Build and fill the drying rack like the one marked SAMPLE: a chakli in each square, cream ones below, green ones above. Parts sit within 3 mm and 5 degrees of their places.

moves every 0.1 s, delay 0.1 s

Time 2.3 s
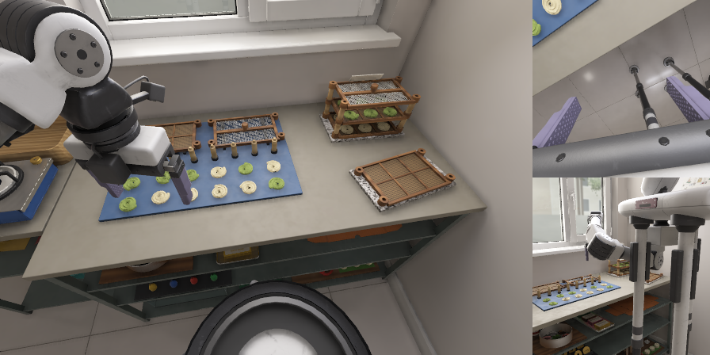C550 R452585310500600500599501487110e416556232 E507550

hold
R500497500
R500490500e500491500
R500483500e500483500
R500480500e500479500
R500484500e500482500
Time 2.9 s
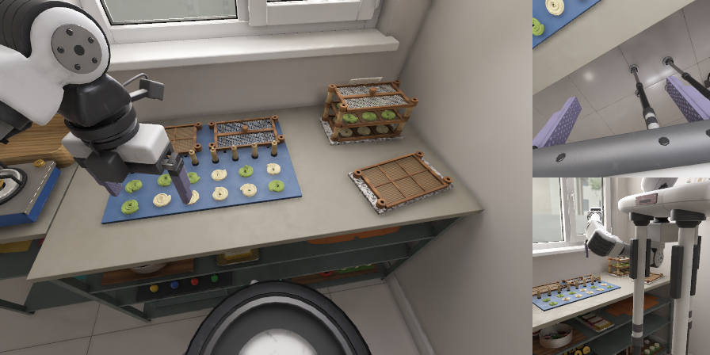C550 R452584310500600500599501487110e416556232 E507550

R500491500e500489500
R500497500
hold
hold
hold
B502500502
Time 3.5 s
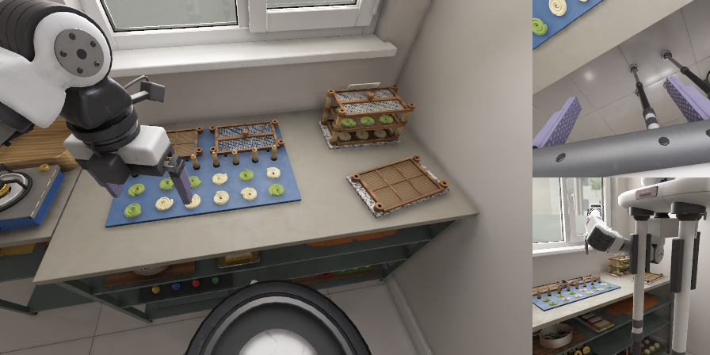C550 R452585310500600500599501487110e416556232 E507550

B511499513
B525498529
B539497546
B549497556
B552497560
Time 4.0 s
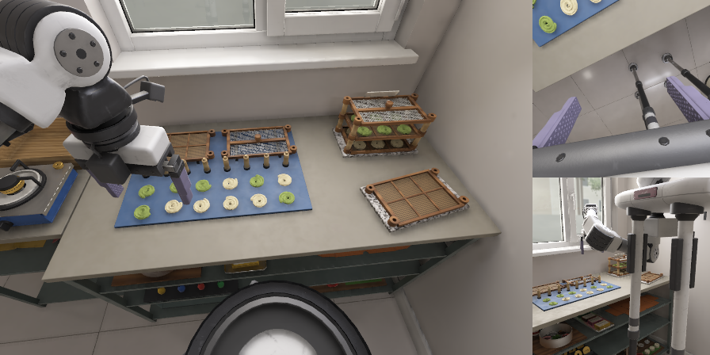C550 R452584310499600500599501487110e416556232 E507550

B549497557
B540497547
B527498531
B511500513
hold
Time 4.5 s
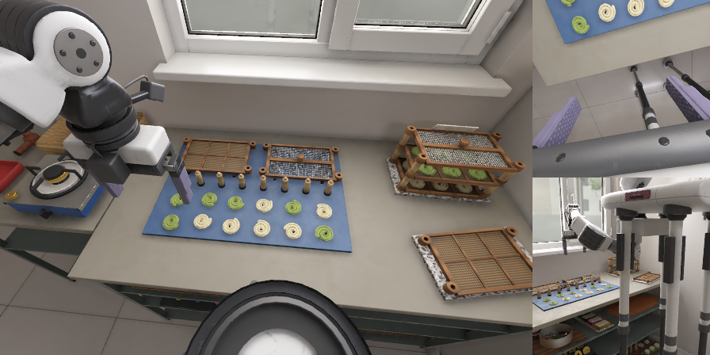C551 R452585310500600500599500487110e416555231 E507550

hold
hold
hold
hold
hold
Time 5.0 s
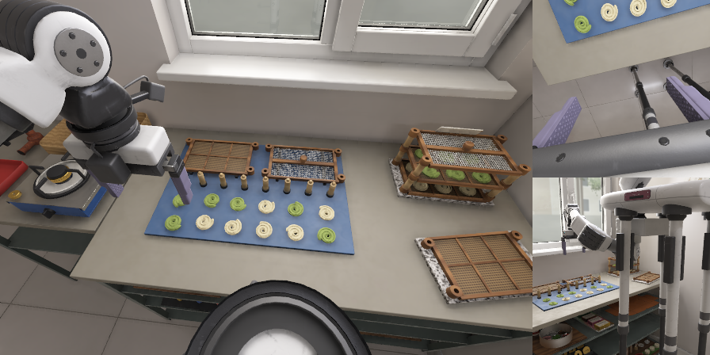C550 R452584310499600500599501487110e416555232 E507550

E498500
E482500
E457500
E437500
E436500
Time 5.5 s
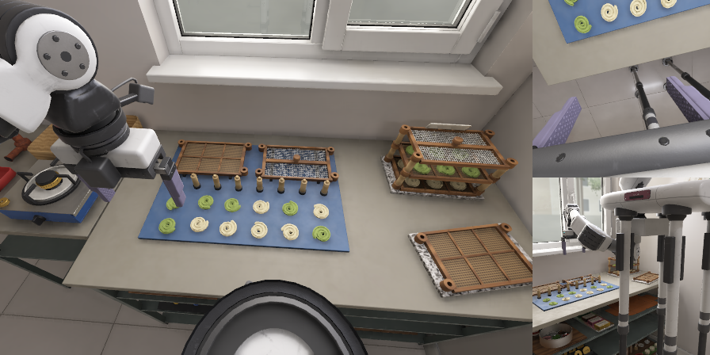C550 R448584307499600500600501494110e416555227 E503550

E455500
hold
hold
hold
hold
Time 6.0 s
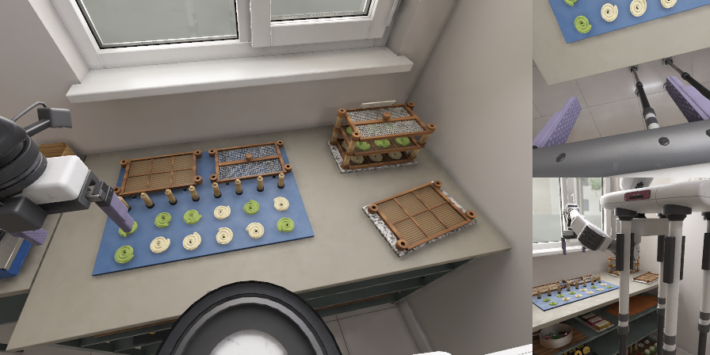C550 R432584294499600500599501516110e420555208 E490550

hold
hold
R507506506500499500460
R516513512500499500460
R525521519500499500460
R531526524500498500500e491492525
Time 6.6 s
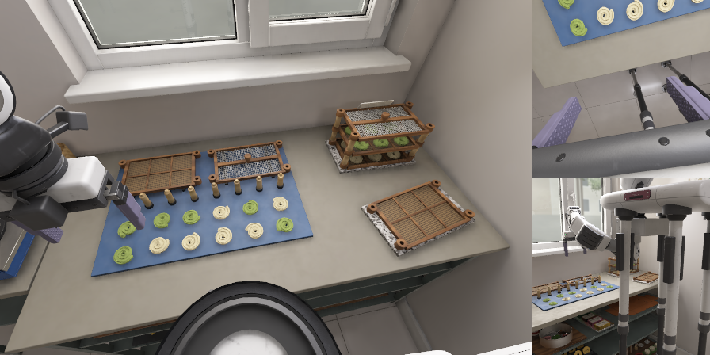C550 R437588297499600500598501518110e419555211 E490550

R534528527500497500500
R535528527500497500460
R535528527501498499500
R535529527501498499500
R535529528500497500500e493490548
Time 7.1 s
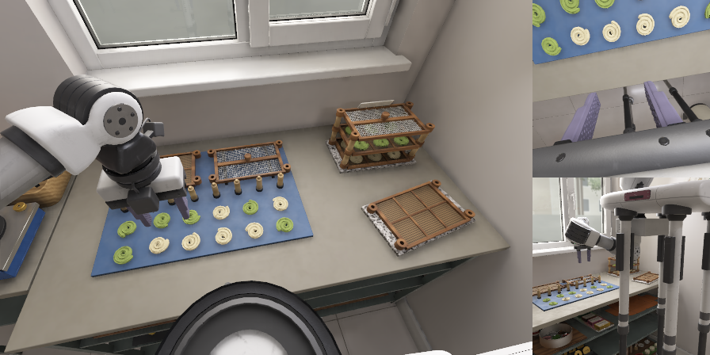C550 R455603311500600500598500522058e413551228 E490550

R535528528500497500500e492501554
R535528527e492515559
R535529527501498499500e497514558
R535529527501497500500e503506557
R535528527501497500500
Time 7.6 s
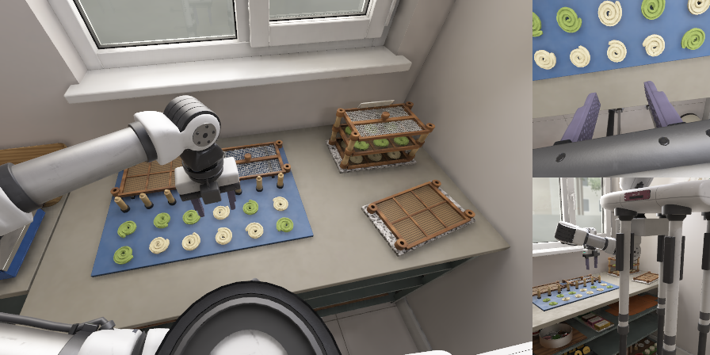C550 R474619325500600500596500527058e410553258 E490550

R534528528500497500500
R534528528
R534528527501498500500
R535528527501497499500
R534528527501497499500
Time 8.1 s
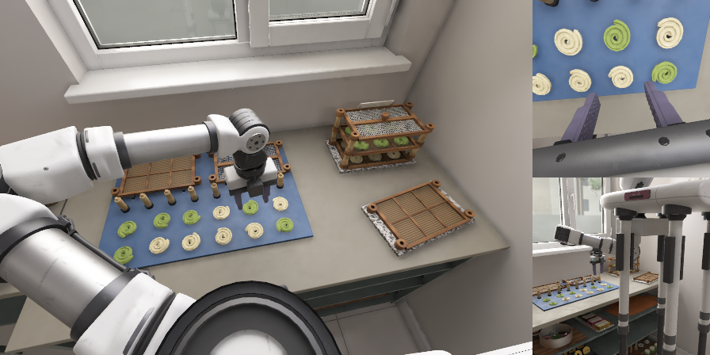C550 R493635340499600500595501531058e417557289 E490550

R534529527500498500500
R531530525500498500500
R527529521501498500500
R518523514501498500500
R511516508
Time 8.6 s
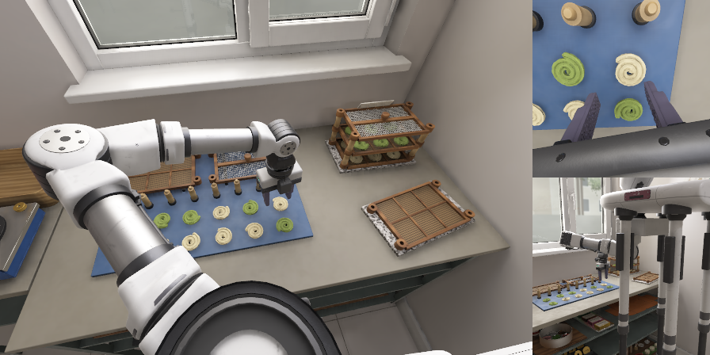C550 R509650352499600500594501535058e430566311 E490550

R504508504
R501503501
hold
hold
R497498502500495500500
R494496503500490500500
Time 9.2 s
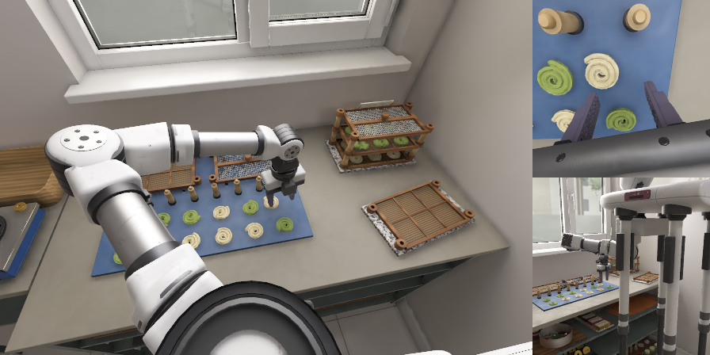C550 R511653354500600500593500536058e433569315 E490550

R491494504500486500500
R489494505500483500500
R488496506500481500500
R489499505500480500500
R492504504500480500500
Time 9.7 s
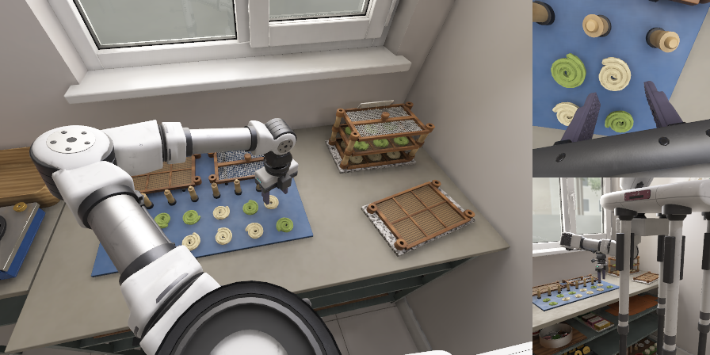C550 R506651356500600500581500559058e430568312 E490550

R494509503500481500500
R497513502500482500500
R498513501500483500500
R500510500500486500500
R500507500500491500500
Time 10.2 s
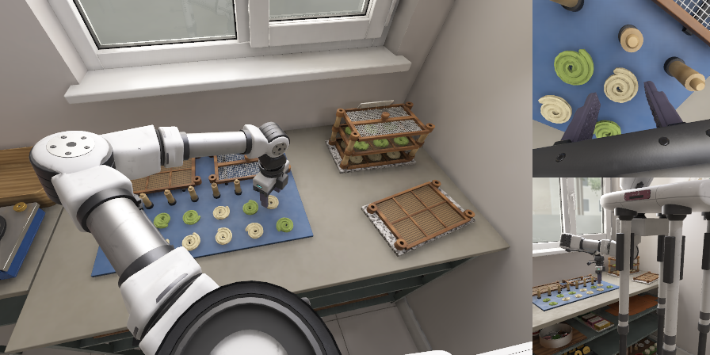C550 R504656358500600500555500583058e430570312 E490550

R500503500500496500500
hold
hold
hold
R500504500
R500509499
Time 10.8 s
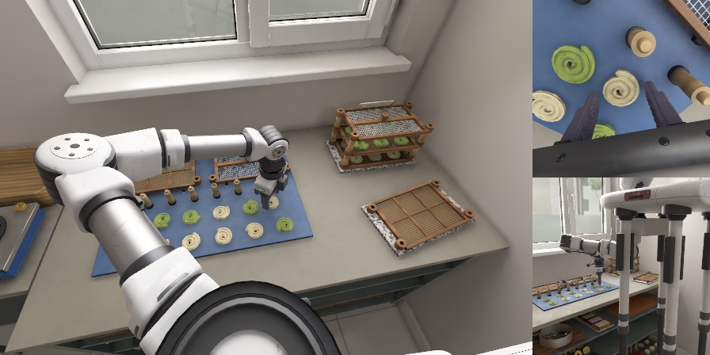C550 R504657358500600500548500588058e430571312 E490550

R500510499
R500507500
R500504500
hold
hold
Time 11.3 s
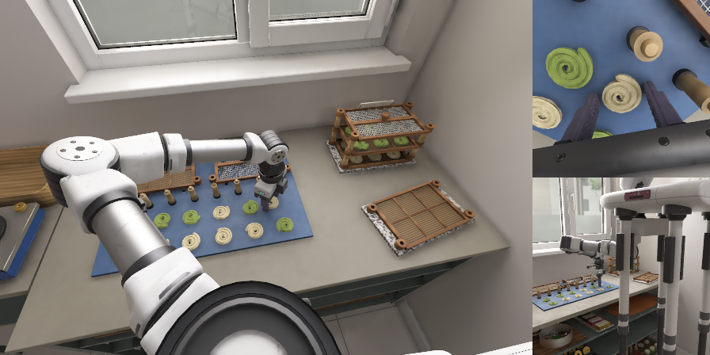C550 R503661358500600500548500588058e430573312 E490550

R500500500500500500486
hold
hold
hold
hold
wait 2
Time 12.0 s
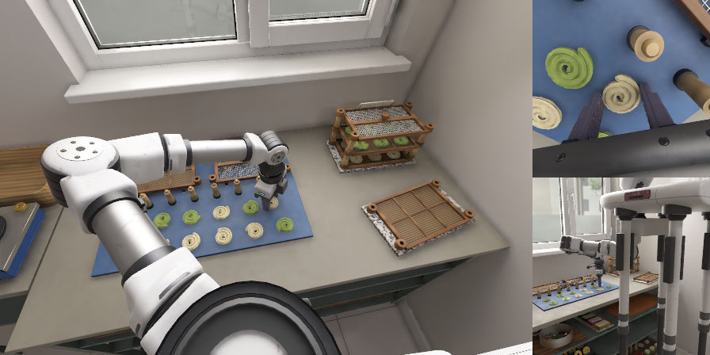C550 R503661357500600500548500588046e430573312 E490550

hold
R500490500
R502478500
R511468499
R522464498500499500500
R535471497
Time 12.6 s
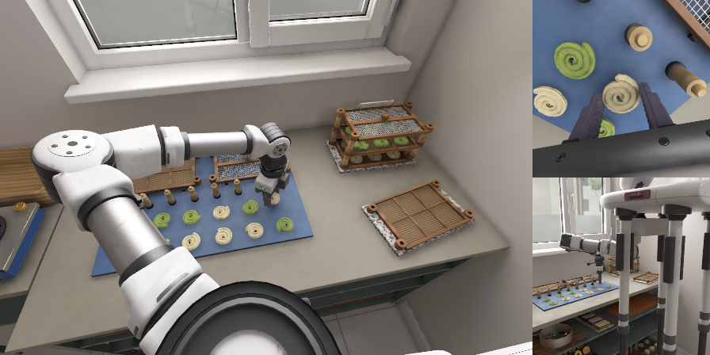C550 R505653357500600500548500588046e430568312 E490550

R544481496500499500500
R550492495500499500500
R553498495500499500500
R554500494500499500500
R554500494
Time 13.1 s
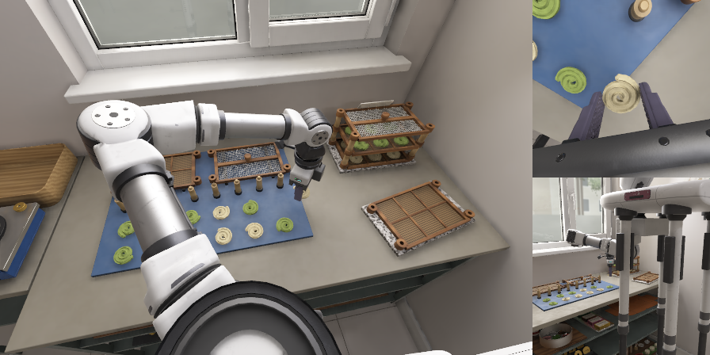C550 R529644355500600500546500589046e445564324 E490550

R554501495500499500500
R554501495
R554501494500499499500
R554500494
R554500495500499500500
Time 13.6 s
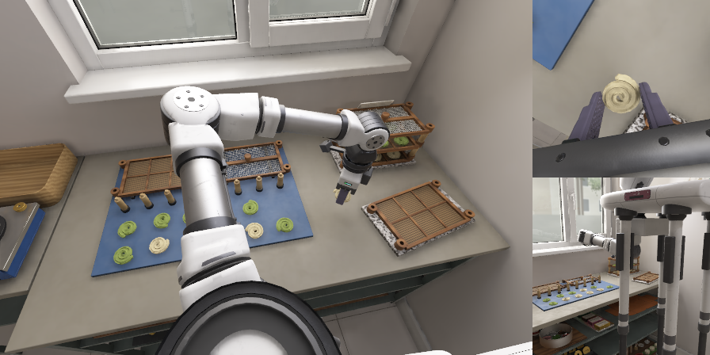C550 R558644351500600500545500589046e470566336 E490550

R554501495
R554501495501499500500
R553500495
R553500495
R554501495500499499500
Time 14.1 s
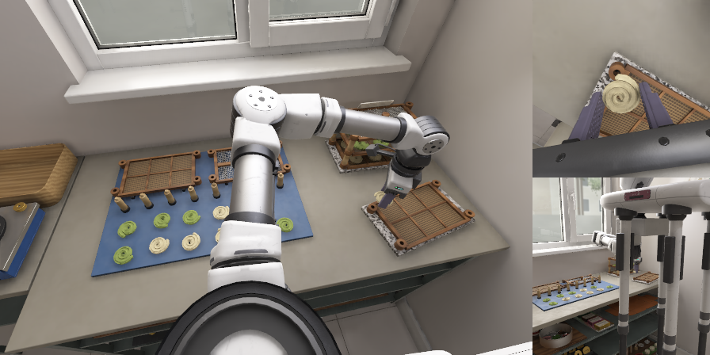C550 R587645348499600500543500590046e498569340 E490550

R554501494
R554501494
R554500495501499500500
R553501495
R551503495500499499500
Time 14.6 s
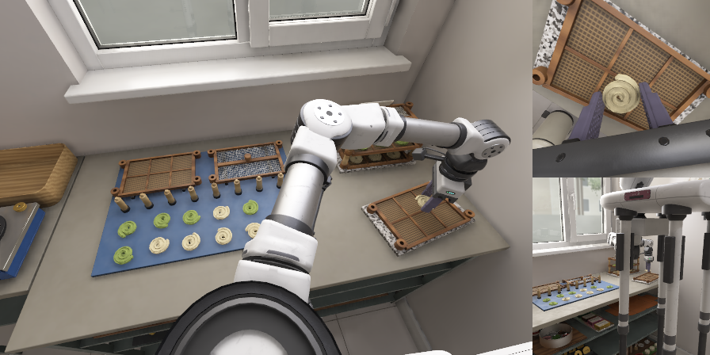C550 R616645345500600500542500591046e526573336 E490550

R546506496500499499500
R533508498
R520510499
R509506501
R503502501
